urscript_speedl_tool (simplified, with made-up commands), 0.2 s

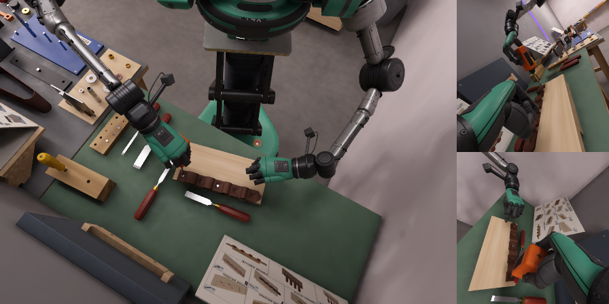R -104 701 237, 5 100 -4, 75 -6 -66, 35, tips 13 13 125, 24 62 128, 5 64 131, -11 44 120, -28 49 109. L 102 807 220, -50 87 0, 87 50 1, 0, tips 21 -44 81, 18 -48 124, 6 -44 74, -10 -40 66, -22 -39 60. Base. Camera 1732, 3 94 33, 100 -4 0

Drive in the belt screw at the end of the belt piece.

right: speedl(in_tool([0.000, 0.000, 0.000, 0.00, 0.00, 0.00]), a=5)
right: rq_move(203)
right: set_thumb([0.000, 0.000, 0.000])
right: set_index([0.000, 0.000, 0.000])
right: set_middle([0.000, 0.000, 0.000])
right: set_ring([0.000, 0.000, 0.000])
right: set_little([0.000, 0.000, 0.000])
left: speedl(in_tool([0.000, 0.000, 0.000, 0.00, 0.00, 0.00]), a=5)
left: rq_move(255)
left: set_thumb([0.000, 0.000, 0.000])
left: set_index([0.000, 0.000, 0.000])
left: set_middle([0.000, 0.000, 0.000])
left: set_ring([0.000, 0.000, 0.000])
left: set_little([0.000, 0.000, 0.000])
set_base([0.000, 0.000, 0.00])
